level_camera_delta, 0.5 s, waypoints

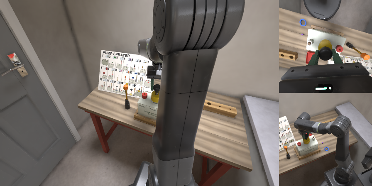R 93 446 552, 0 100 0, -100 0 7, 42. Base. Camera 676, 0 66 75, 100 0 0

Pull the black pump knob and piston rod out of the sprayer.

R500474501500500500490 B500500500
